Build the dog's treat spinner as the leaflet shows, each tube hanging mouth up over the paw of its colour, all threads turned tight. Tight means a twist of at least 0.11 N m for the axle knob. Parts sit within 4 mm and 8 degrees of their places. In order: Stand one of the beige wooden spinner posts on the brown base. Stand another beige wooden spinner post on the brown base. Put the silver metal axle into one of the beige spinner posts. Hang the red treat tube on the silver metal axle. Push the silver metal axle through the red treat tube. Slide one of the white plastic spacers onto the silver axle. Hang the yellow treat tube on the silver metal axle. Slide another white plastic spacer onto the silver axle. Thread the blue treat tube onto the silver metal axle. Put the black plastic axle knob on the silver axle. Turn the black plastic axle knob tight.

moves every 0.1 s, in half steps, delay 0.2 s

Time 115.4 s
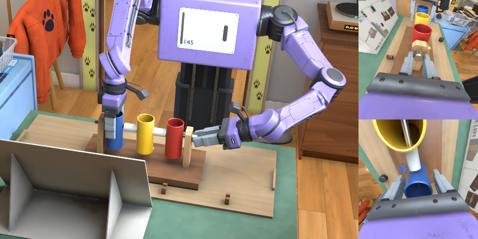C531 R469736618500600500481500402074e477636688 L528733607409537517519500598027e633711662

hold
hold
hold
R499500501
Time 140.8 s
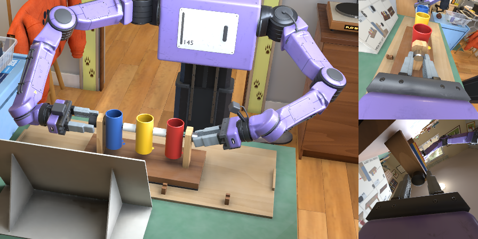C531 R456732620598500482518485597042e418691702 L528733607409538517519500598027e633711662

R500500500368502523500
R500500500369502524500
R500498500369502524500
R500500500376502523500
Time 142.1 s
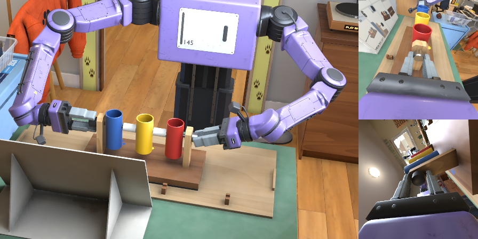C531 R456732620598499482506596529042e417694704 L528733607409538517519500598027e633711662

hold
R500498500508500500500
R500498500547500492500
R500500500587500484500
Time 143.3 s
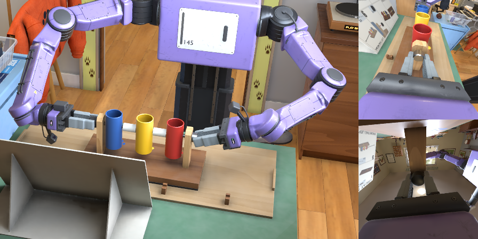C531 R456732620598500481519491598031e418691702 L528733607409538517519500598027e633711662

R501500501632498474500
R501498501632498474500
R501498501631498476500
R500498500631498476500
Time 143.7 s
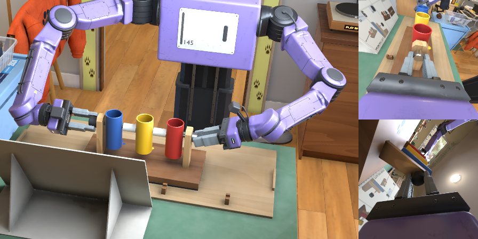C531 R456732620598500481511421560031e418689701 L528733607409538517518500598027e633711662

R500498500631498476500
R501500501632498474500
R501500501632500474500
R501498501632500474500e508488491
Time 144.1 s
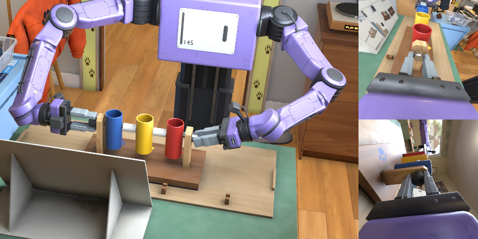C531 R456732620598500482497401484031e419687699 L528733607409538517518500598027e633711662

R500498500632500474500
R500498500631500476490
R501500501631500476500
R501500501631500476500
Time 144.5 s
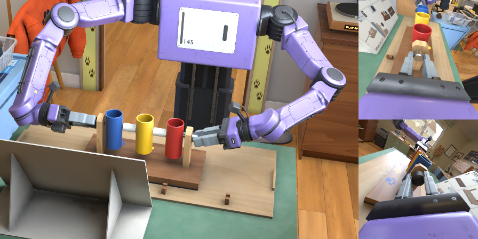C531 R456732620598500482485445418031e420685698 L528733607409538517518500598027e633711662

R500500500631500476500
R500498500631500476500
R500498500632500474500
R500500500632500474500
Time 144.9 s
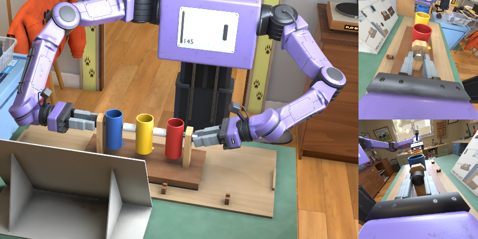C531 R456732620598500482483523404031e421684697 L528733607409538517519500598027e633711662

R500500500632500474500
R501500501624500477500
R501498501587500484500
hold
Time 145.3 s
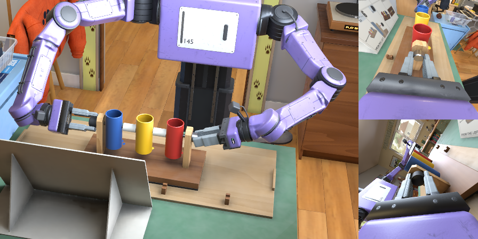C531 R456732620598500482491587452031e421684696 L528733607409538517518500598027e633711662

R500498500
hold
hold
R500500500500500500511
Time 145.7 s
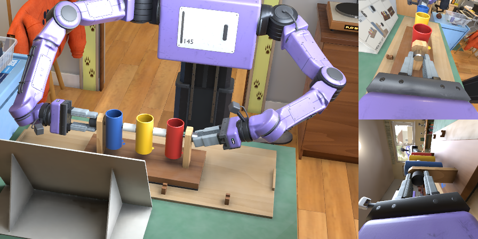C531 R456732620598500482496598478031e421683696 L528733607409538517519500598027e633711662

hold
hold
hold
R501500501492500500500
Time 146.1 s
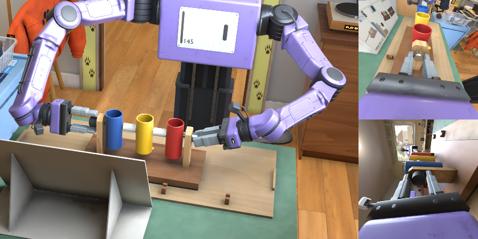C531 R456732620598500482496598479042e422683696 L528733607409538517519500598027e633711662

R501498501455500507500
R501498501413500516500e499500501
R500500500383500521500
R500500500372500524500
R500500500369500524500
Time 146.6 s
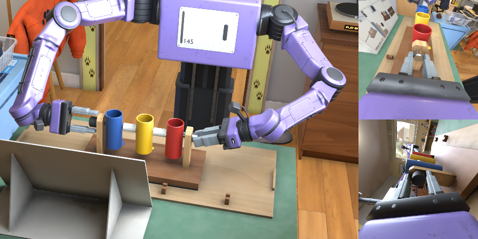C531 R456732620598500482491585448042e421684696 L528733607409538517519500598027e633711662

R499500501368502523500
R499500501368502523500
R499500501369502524500
R500498500369500524500e499504501
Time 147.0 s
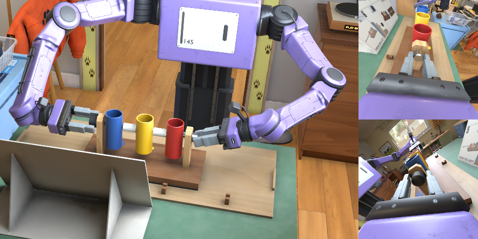C531 R456732620598499482482520404042e420685698 L528733607409538517519500598027e633711662

R501498501369500524500
R500500500369500524500
R500500500369500524500
R500500500369500524500
